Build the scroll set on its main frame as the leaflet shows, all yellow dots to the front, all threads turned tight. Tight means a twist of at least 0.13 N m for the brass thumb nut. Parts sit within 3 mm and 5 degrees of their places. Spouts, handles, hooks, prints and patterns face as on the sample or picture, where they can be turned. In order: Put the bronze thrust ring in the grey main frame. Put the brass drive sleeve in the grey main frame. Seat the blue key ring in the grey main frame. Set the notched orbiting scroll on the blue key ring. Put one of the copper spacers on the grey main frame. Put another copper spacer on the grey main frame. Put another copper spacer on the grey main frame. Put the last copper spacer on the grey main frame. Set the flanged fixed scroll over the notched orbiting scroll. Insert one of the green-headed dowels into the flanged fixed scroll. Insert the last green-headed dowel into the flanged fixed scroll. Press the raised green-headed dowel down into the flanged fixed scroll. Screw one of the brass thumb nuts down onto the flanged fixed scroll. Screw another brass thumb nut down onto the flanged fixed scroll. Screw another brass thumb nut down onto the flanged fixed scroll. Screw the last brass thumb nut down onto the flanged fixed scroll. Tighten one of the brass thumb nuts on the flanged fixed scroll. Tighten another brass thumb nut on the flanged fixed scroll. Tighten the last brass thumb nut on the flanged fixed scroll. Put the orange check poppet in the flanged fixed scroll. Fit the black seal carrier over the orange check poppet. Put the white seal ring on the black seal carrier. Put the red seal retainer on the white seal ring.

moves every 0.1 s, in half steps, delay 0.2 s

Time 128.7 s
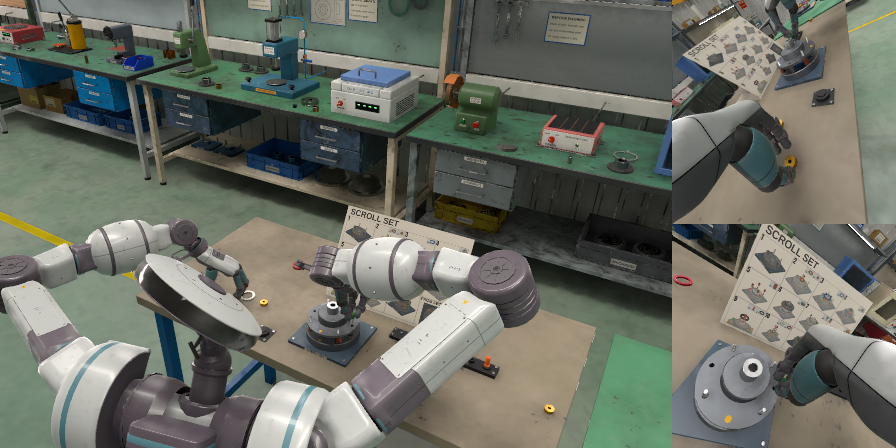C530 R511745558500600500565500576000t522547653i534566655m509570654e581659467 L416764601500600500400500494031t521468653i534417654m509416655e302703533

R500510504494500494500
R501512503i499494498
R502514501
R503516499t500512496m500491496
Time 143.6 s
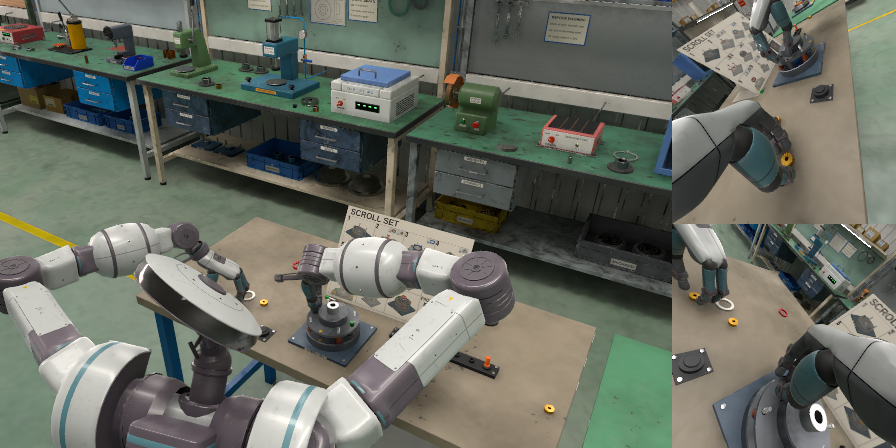C530 R484753575506600501497499600012t521544652i534576655m509576654e576671484 L416768601499600499400499494031t521468653i534417654m509416655e303704534

R501470503t500497501 L500506500
R501460503501500503500t500503500
R500466512501500506500
R502482520499500509500t500504499e506510499
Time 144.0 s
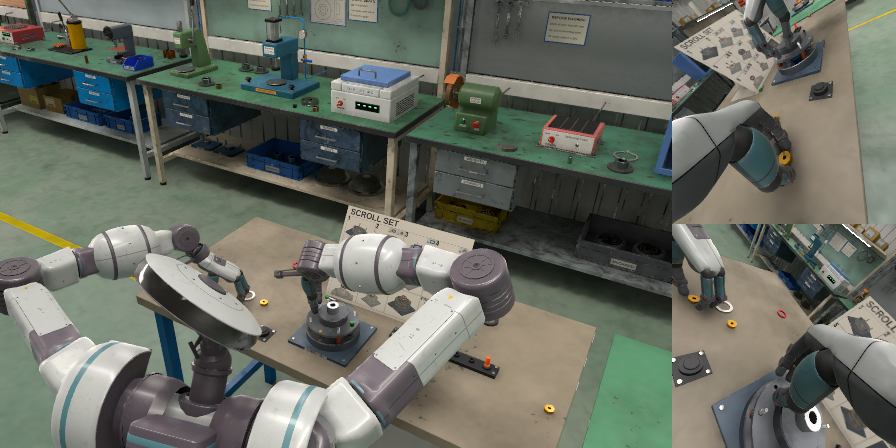C530 R485748576505600501498499600021t521535654i533576655m509577655e575668483 L416770601500600499400500494031t521468653i534417654m509416655e303705534

R503504523499500509500
R503518518500500507500
R502528508
R502528504
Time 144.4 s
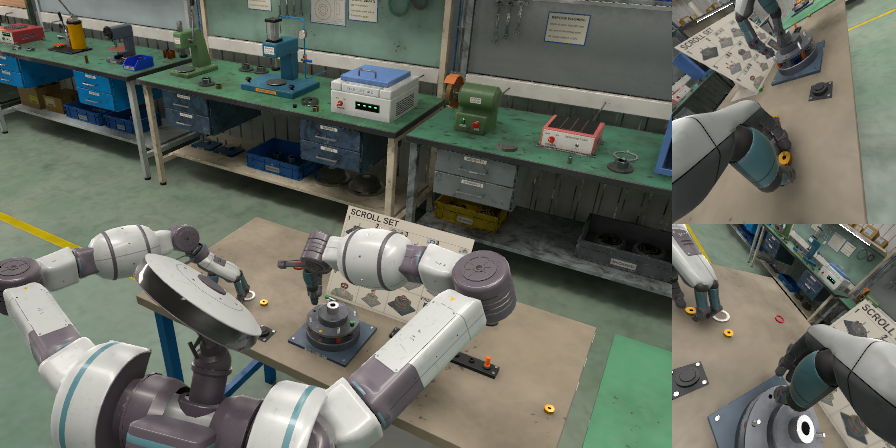C530 R485746579500600500497500600017t522539653i533576655m509577655e576670483 L416770601500600500400499494031t521468653i534417654m509416655e303705534

R503524502
R503518502
hold
hold
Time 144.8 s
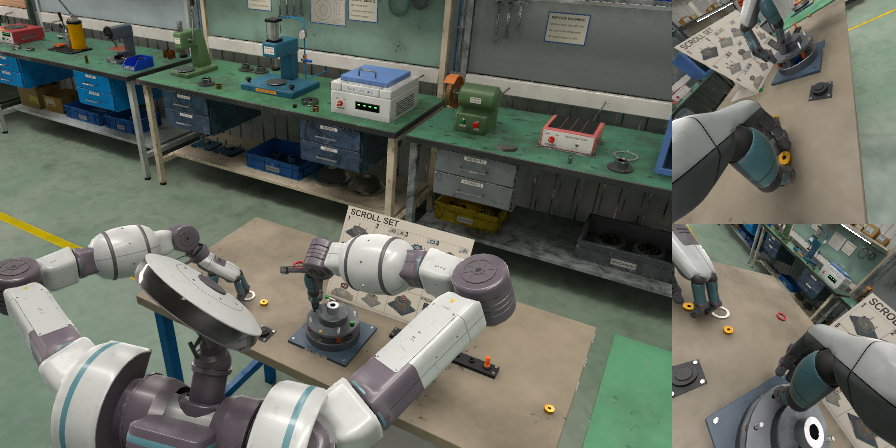C530 R485751580499600501497499600017t522539653i533576655m509577655e577672484 L416770601500600500400499494031t521468653i534417654m509416655e303705534

hold
R500490500 L500492500
R500478500 L500486500
R501456498e500482488 L500480500
R504440493e504480482 L498482499e498488499
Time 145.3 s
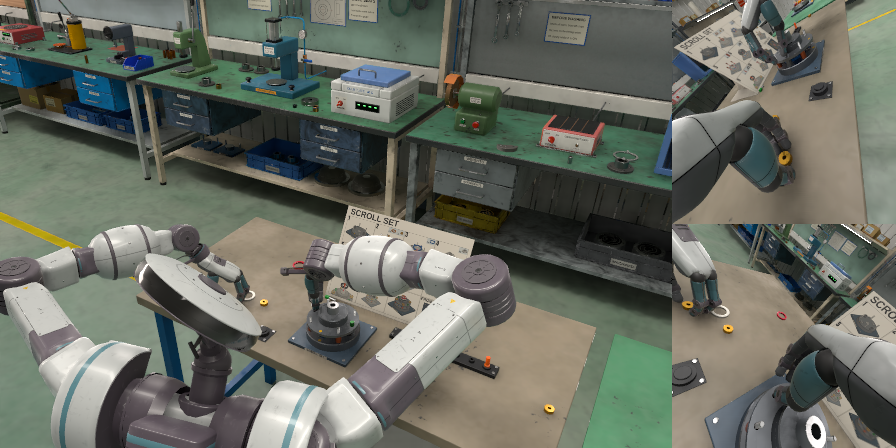C530 R485751580499600501497499600017t522539653i533576655m509577655e577672484 L416769601500600500400500494031t521468653i534417654m509416655e303705534

R514434478
R523442458
R537460436
R546478421
